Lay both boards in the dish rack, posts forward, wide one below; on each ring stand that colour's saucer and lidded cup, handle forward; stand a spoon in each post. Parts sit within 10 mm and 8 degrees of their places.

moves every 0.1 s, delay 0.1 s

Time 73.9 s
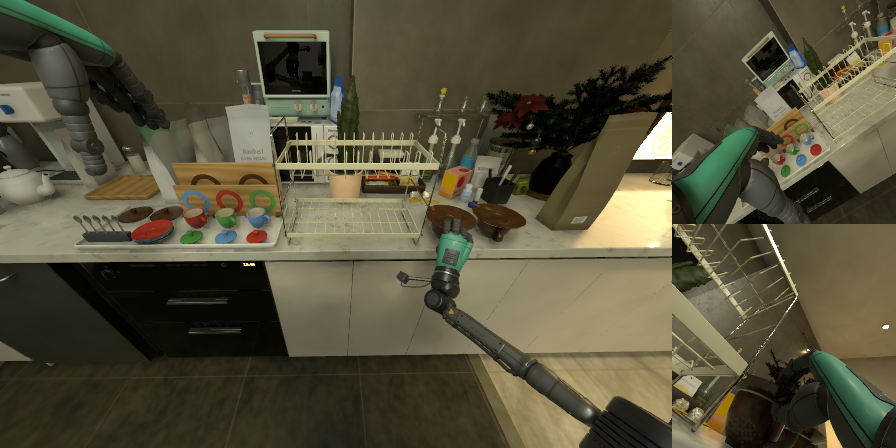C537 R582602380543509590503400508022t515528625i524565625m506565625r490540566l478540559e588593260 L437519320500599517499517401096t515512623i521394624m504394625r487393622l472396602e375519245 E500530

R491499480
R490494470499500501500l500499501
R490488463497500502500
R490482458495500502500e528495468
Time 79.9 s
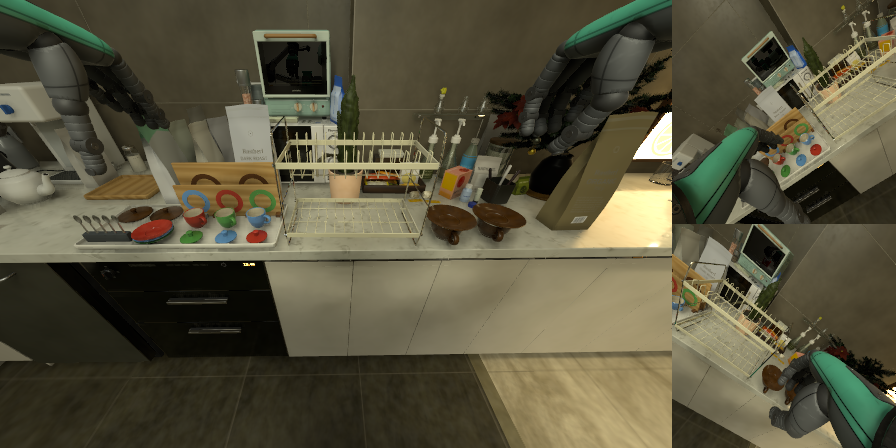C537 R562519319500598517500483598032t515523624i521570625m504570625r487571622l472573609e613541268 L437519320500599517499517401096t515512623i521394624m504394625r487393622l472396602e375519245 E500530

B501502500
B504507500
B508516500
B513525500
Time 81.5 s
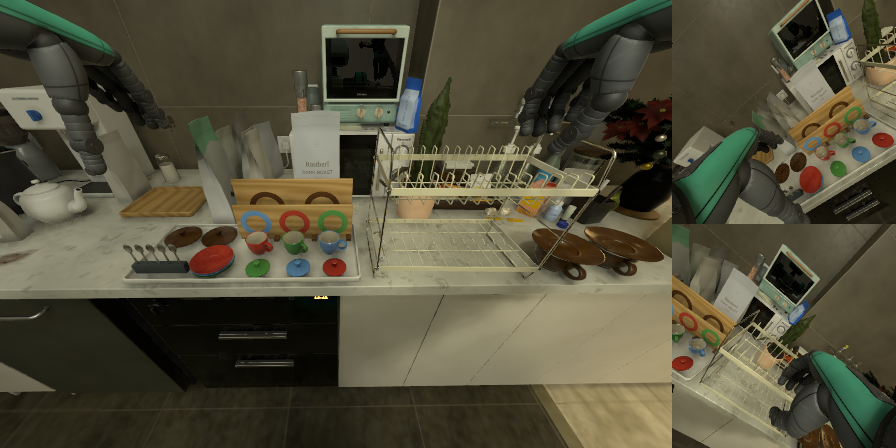C537 R562519319500598517501483598032t515523624i521570625m504570625r487571622l472573609e616541266 L437519320500599517499517401096t515512623i521394624m504394625r487393622l472396602e379519243 E500530

B529556500
B526550501
B523543501
B520536500
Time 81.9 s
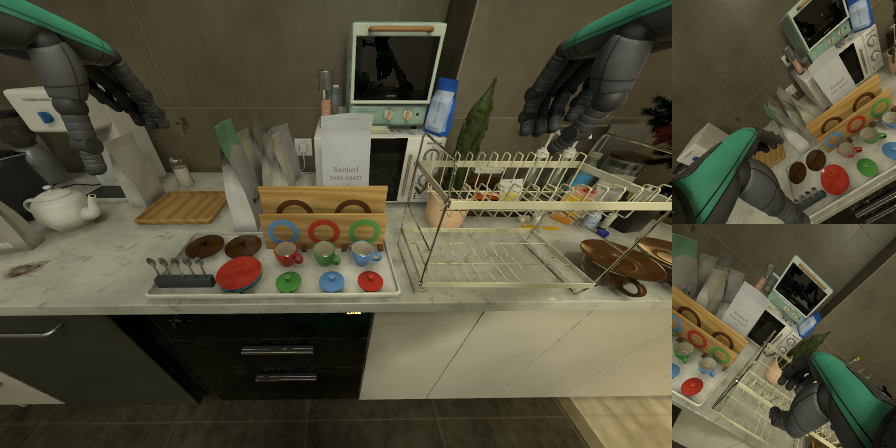C537 R562519319501598517500483598032t515523624i521570625m504570625r487571622l472573609e613541268 L437519320501599517499517401096t515512623i521394624m504394625r487393622l472396602e376519245 E500530

B515528500
B510520500
B506511500
hold
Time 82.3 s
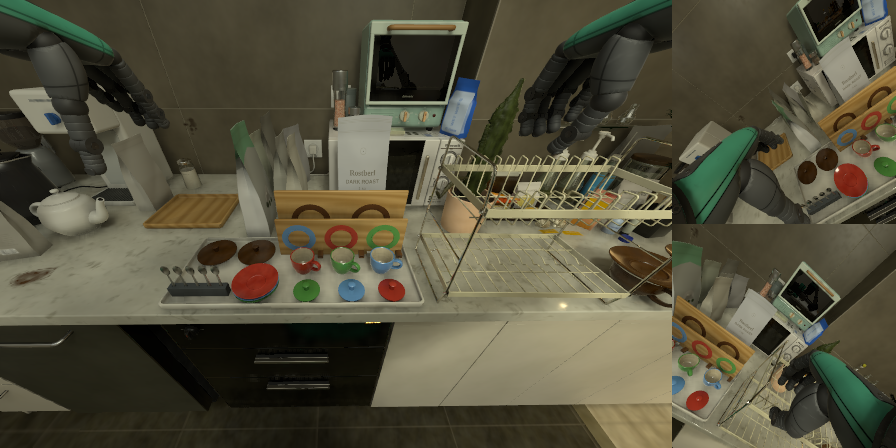C537 R562519319501599517501483599032t515523624i521570625m504570625r487571622l472573609e614541267 L437520320501599517499517401096t515512623i521394624m504394625r487393622l472396602e377519244 E500530

hold
hold
hold
hold
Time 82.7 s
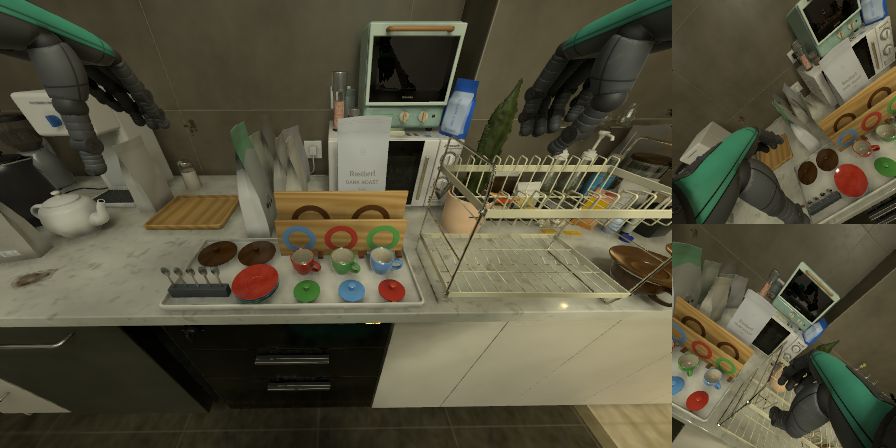C537 R562519319500598517501483598032t515523624i521570625m504570625r487571622l472573609e612541268 L437519320500599517499517401096t515512623i521394624m504394625r487393622l472396602e375519245 E500530

hold
hold
hold
hold
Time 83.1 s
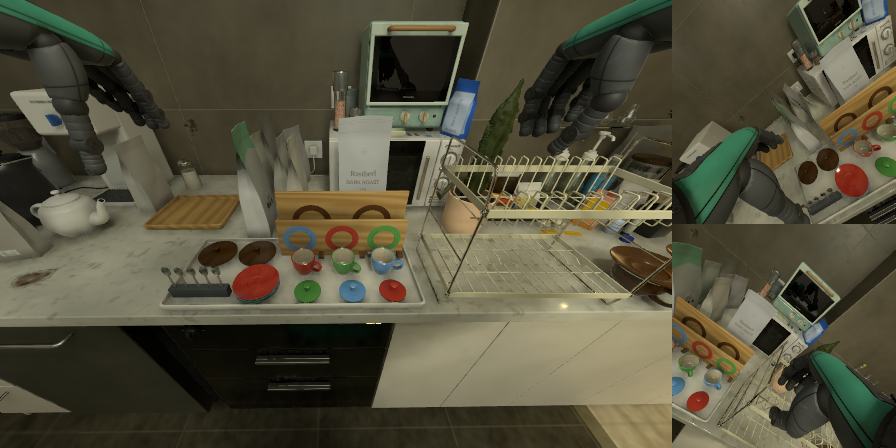C537 R562519319500598517501483598032t515523624i521570625m504570625r487571622l472573609e613541268 L437519320500599517499517401096t515512623i521394624m504394625r487393622l472396602e376519245 E500530

L511506509499500500500t500495501i500505501m500506500r500506500l500504502
L521512519t500489501i500511501m500511500r500511500l500508504
L532518528498500500500t500489501i500512501m500512500r500512500l500507504
L537521532497500500500t500488500i500512500m500512500r500512500l500505502
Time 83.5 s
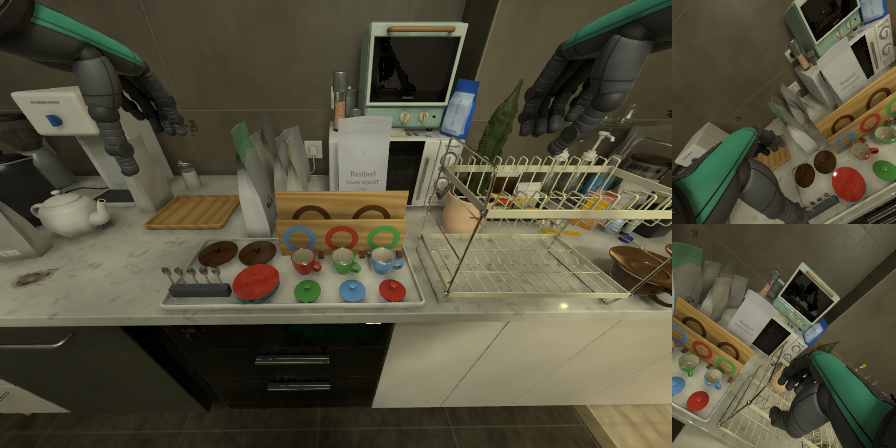C537 R562519319500598517501483598032t515523624i521570625m504570625r487571622l472573609e613541268 L442522325500599516499516401086t515504624i521403626m504402625r488402622l472401605e377517249 E500530

L540522534497500500500t500488500i500511500m500512500r500512500l501506503
L539522534497500500500t500488500i500511500m500512500r500512500l501508503e526485534
L539522533498500500500t500488500i500511500m500512500r500512500l500512502e529486533
L539522533498500500500t500489500i500511500m500512500r500512500l500514501e531489533
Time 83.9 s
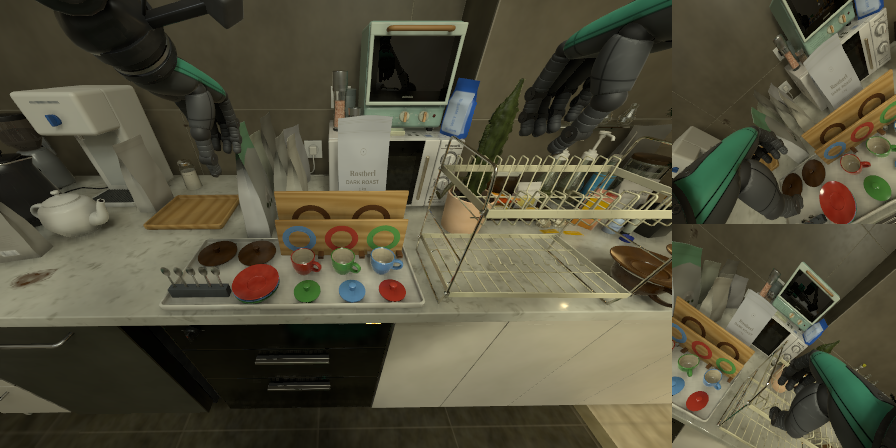C537 R562519319500598517501483598032t515523624i521570625m504570625r487571622l472573609e612541268 L458531338500599511499511401057t515489624i521418626m504417625r488417622l473410609e386510262 E500530

L540522534498500500500t500490500i500507500m500510500r500507500l500511500
L539522535498500500500t500493500i500506500m500505500r500505500l500509500
L539522535498500499500t500498500i500504500m500503500r500503500l500504500
L539522534498500499500t500501500i500502500m500501500l500503500
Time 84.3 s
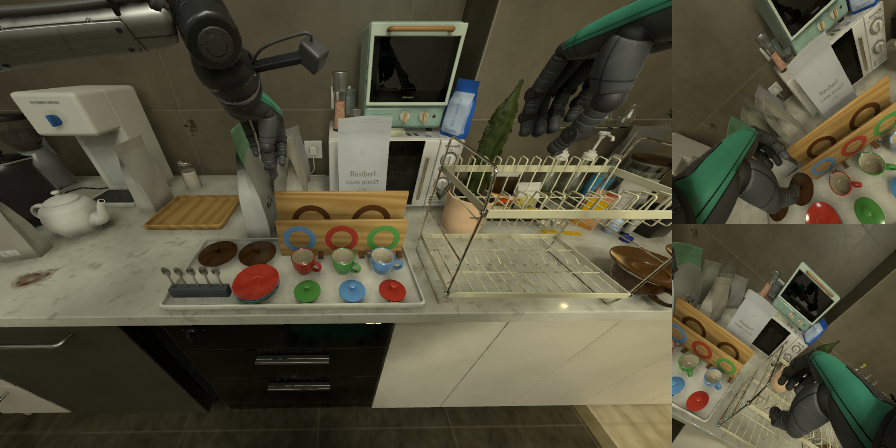C537 R562519319500598517501483598032t515523624i521570625m504570625r487571622l472573609e612541268 L474540351499600507499507400035t515478625i521428626m504428625r488427622l472426609e400507276 E500530

L539522534498500500500t500494499i500505499m500503499e543504528
L539522534498500500500t500498500i500501500m500501500e546504525
L539521534498500500500
L537520532498500500500i500498500m500499500
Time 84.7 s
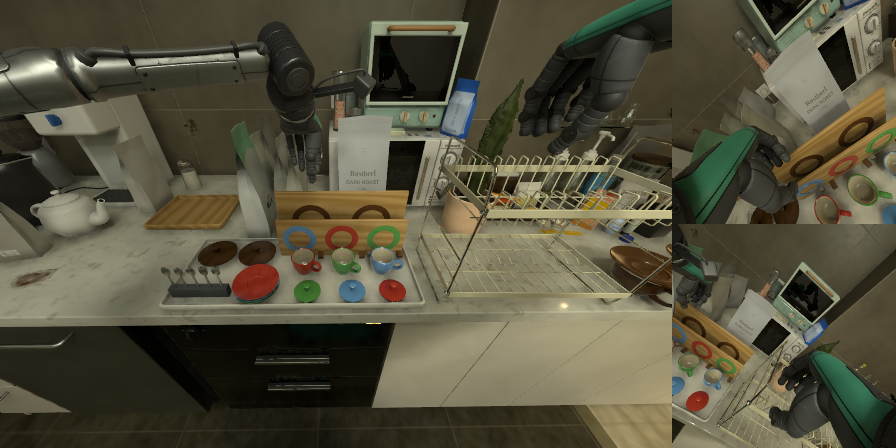C537 R562519319500598517501483598032t515523624i521570625m504570625r487571622l472573609e612541268 L489549365500600503499503400030t515476624i521431625m504431625r488429622l472427609e418509287 E500530

L530517526m500499500
L521512519499499499500
L511505510
hold
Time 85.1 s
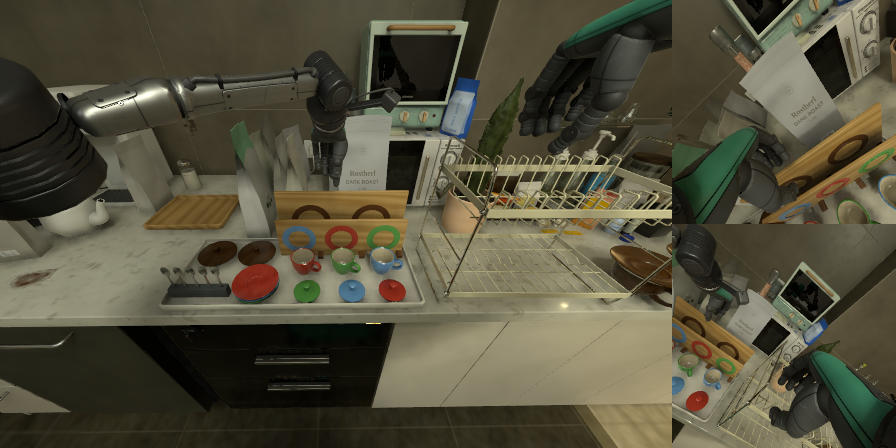C537 R562519319500598517501483598032t515523624i521570625m504570625r487571622l472573609e612541268 L501556374500600499500499400032t515476624i521430625m504430625r488429622l472427609e436514294 E500530

L500499500501500500500
hold
hold
hold
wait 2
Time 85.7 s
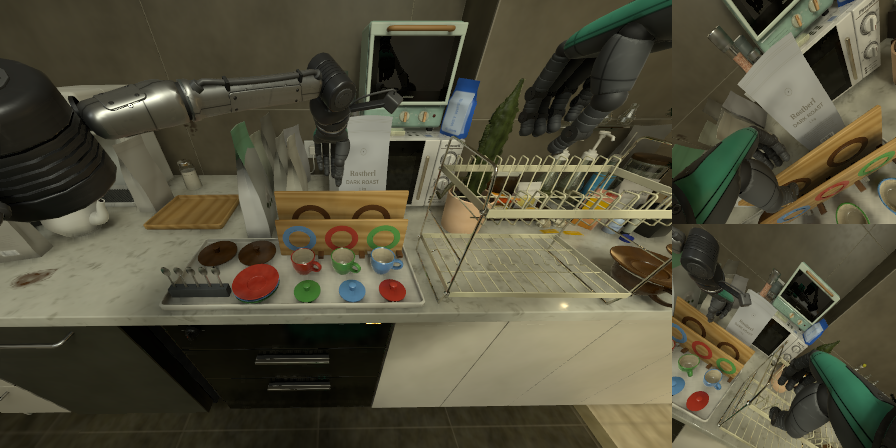C537 R562519319500598517501483598032t515523624i521570625m504570625r487571622l472573609e612541268 L501555374500600500500500400032t515476624i521430625m504430625r488429622l472427609e436514294 E500530

L499499500
hold
hold
L500499500
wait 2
L502511510
L503523519
L504533519
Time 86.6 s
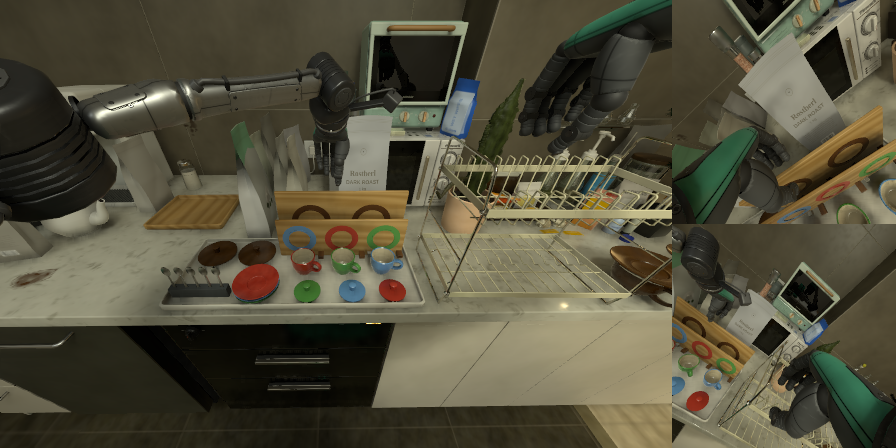C537 R562519319500598517501483598032t515523624i521570625m504570625r487571622l472573609e613541268 L501558377500600500500500400032t515476624i521430625m504430625r488429622l472427609e439517296 E500530

L503533513500499500500e510513504
L502532505
L500529501
L500528498
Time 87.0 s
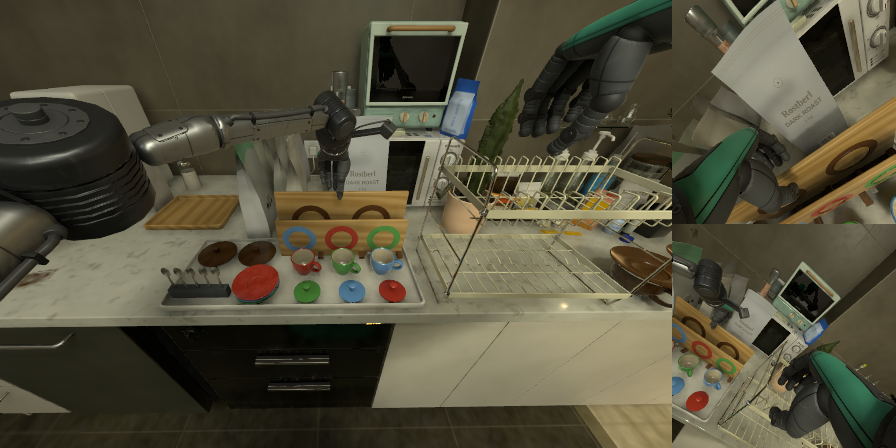C537 R562519319500598517501483598032t515523624i521570625m504570625r487571622l472573609e612541268 L502569382500600500501500400032t515476624i521430625m504430625r488429622l472427609e441521296 E500530

L499524500
L499515500
L500506500
hold
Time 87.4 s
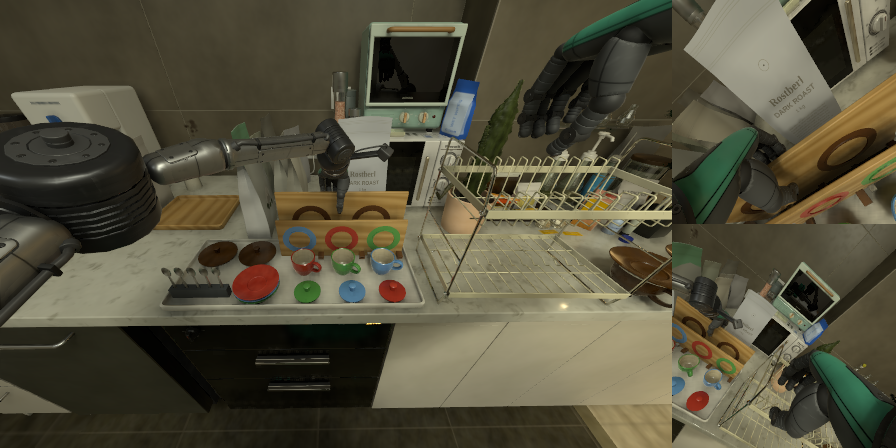C537 R562519319500598517501483598032t515523624i521570625m504570625r487571622l472573609e613541268 L502579382500600500501500400032t515476624i521430625m504430625r488429622l472427609e441526297 E500530

hold
hold
Lt500495500i500504500m500505500r500505500l500505500
hold
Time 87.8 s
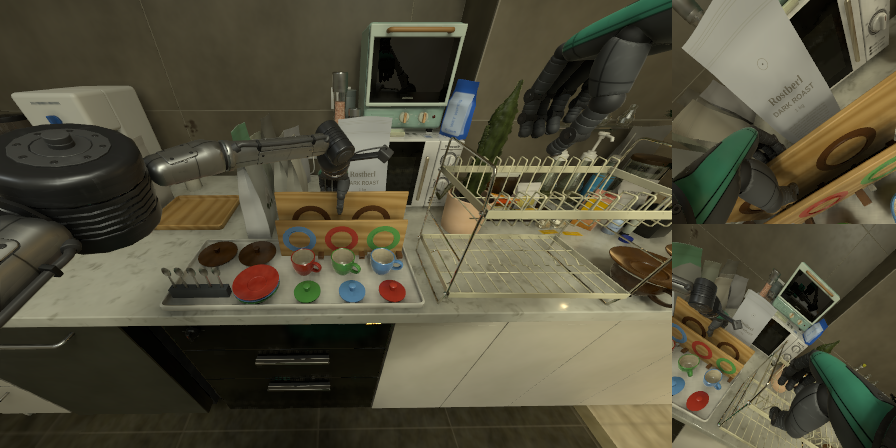C537 R562519319500598517501483598032t515523624i521570625m504570625r487571622l472573609e613541268 L502579382500600500501500400032t515476624i521430625m504430625r488429622l472427609e441526298 E500530

Lt500495500i500504500m500505500r500505500l500505500
Lt500495500i500504500m500505500r500505500l500506500
Lt500496500i500504500m500505500r500505500l500506500
Lt500496500i500504500m500505500r500505500l500506500
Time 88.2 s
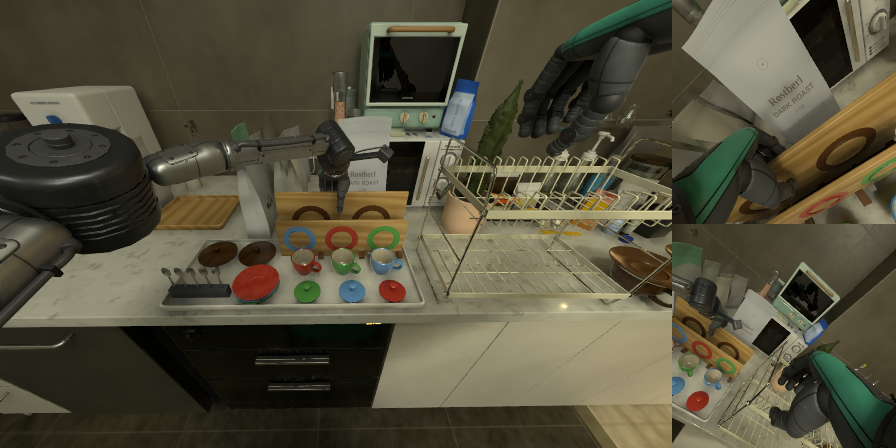C537 R562519319500598517501483598032t515523624i521570625m504570625r487571622l472573609e613541268 L502579382500600500501500400019t515469625i521436625m504437625r488436622l472435609e441526298 E500530

Lt500495500i500505500m500505500r500505500l500506500
Lt500495500i500505500m500505500r500505500l500506500
Lt500495500i500505500m500505500r500505500l500506500
Lt500495500i500505500m500505500r500505500l501505500
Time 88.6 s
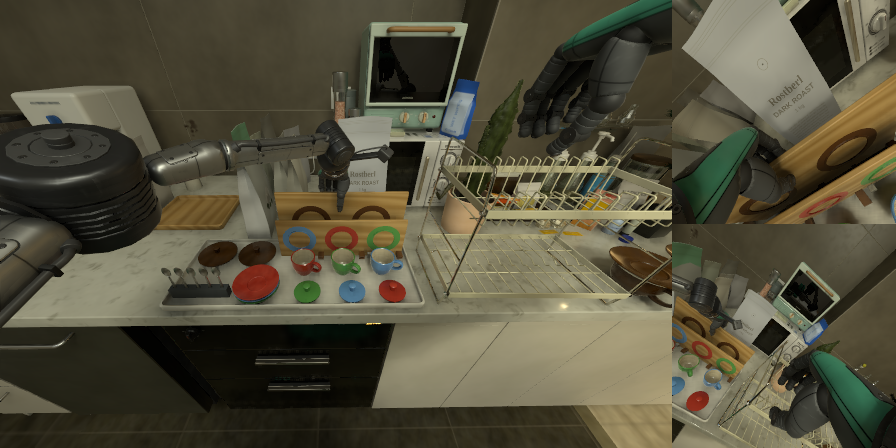C537 R562519319500598517501483598032t515523624i521570625m504570625r487571622l472573609e613541268 L502579382500600500501500400008t515464625i521441625m504443626r488442622l472443610e441526298 E500530

Lt500500499i500505500m500500499r500506500
Li500505500m500499499r500501500l501501499
Lt500490497i500503499m500503499r500502499l500501499
Lt502477493i499507497m500507499r500503499
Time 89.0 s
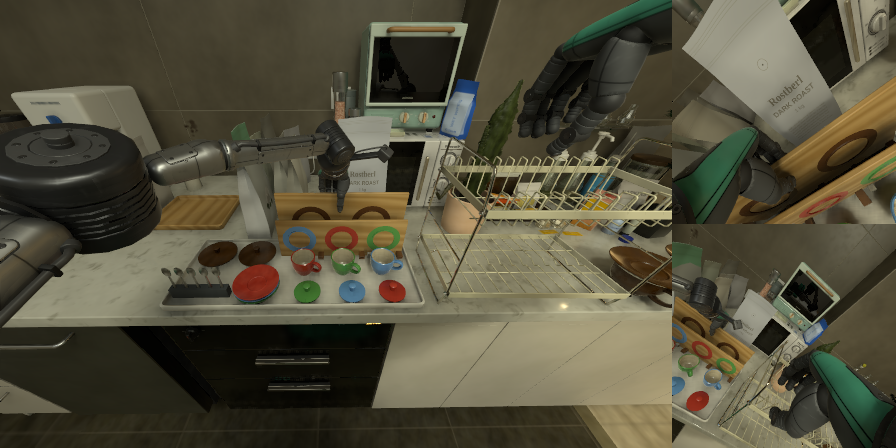C537 R562519319500598517501483598032t515523624i521570625m504570625r487571622l472573609e613541268 L502579382500600500501500400007t515466625i521446626m504444625r487446622l473446609e441526298 E500530

Lt503468487i499512494m500509497r501504498
Lt504466485i499515493m501509496r501506498l501501500
Lm501509495l501502499
Lt504468485m501510495
Lr501506497
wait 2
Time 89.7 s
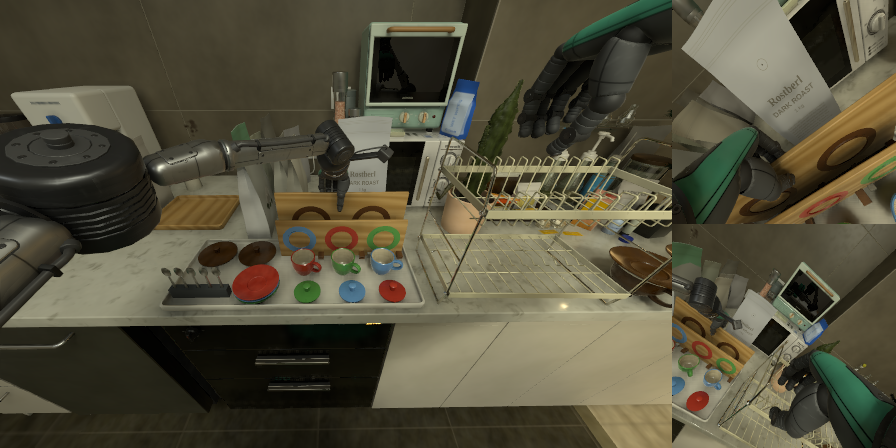C537 R562519319500598517501483598032t515523624i521570625m504570625r487571622l472573609e613541268 L502579382500600500500500400003t515463625i521446625m504446626r487446622l473446609e440526298 E500530

L500488500
L500474500
L500458503
L500448505
L500441504t502469485i498518492r500503499l500499500e515478494
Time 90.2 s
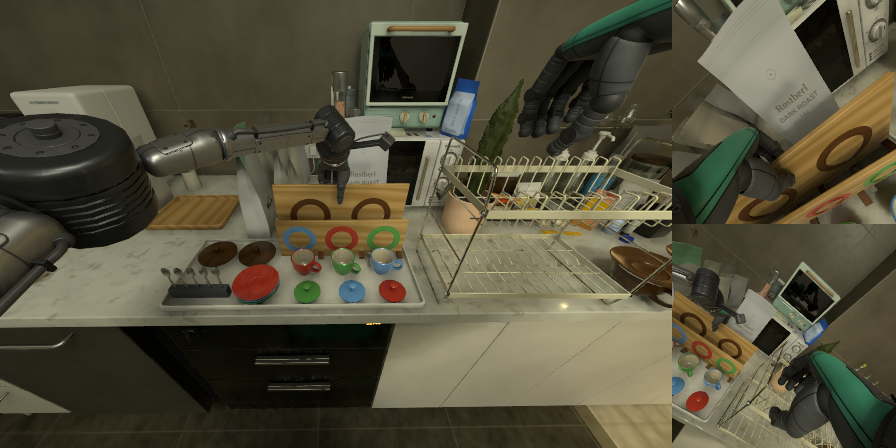C537 R562519319500598517501483598032t515523624i521570625m504570625r487571622l472573609e613541268 L502571382500600500500500400002t516462625i521444626m504446625r488448621l473447608e441523297 E500530

L501440501e517476493
L500440497
L500443490
L500455472t500471486i504519492r501502499
